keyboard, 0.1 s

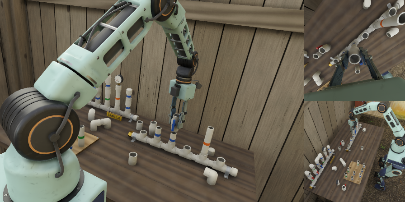R 158 396 773, 1 100 -1, 62 -2 -78, 40. Base. Camera 564, 5 37 93, 99 -12 0

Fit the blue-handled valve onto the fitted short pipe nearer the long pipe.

> f7 x10
